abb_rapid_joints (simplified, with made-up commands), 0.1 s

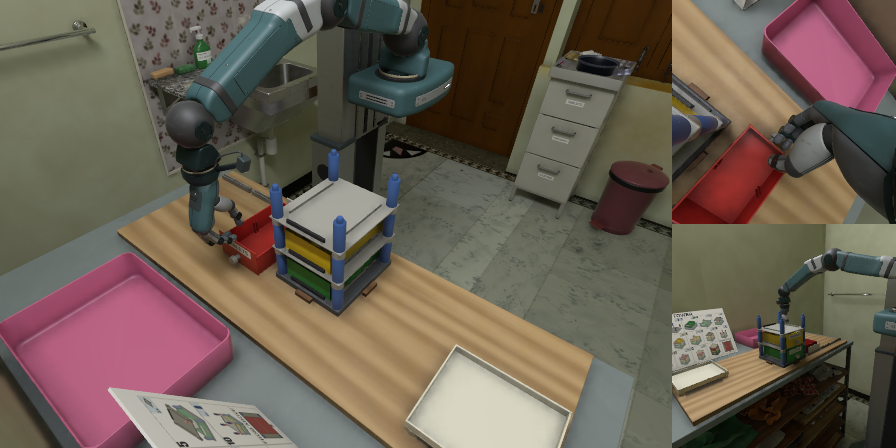R joints 91 65 54 61 -1, 62 -619 961, 0 60 -80, 0 -80 -60, 17, tips 15 30 124, 23 63 125, 6 63 125. Torso joints 739. Base. Camera 614 -991 1486, -48 62 -63, 78 62 2
MoveAbsJ [91.1,64.9,53.7,61.4,-0.9], v10, fine, tool0;
g_MoveTo 17.5;
Set_thumb [15.4,30.3,123.9];
Set_index [23.4,62.7,125.1];
Set_middle [6.3,62.9,125.1];
Set_torso [739.4];
Set_base [0.0,0.0,0.0];

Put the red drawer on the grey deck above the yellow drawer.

MoveAbsJ [91.2,64.9,53.7,61.5,-0.5], v10, fine, tool0;
g_MoveTo 17.8;
Set_thumb [15.7,30.8,124.0];
Set_index [23.8,62.7,125.0];
Set_middle [6.3,63.1,125.2];
Set_base [-0.1,0.0,0.0];
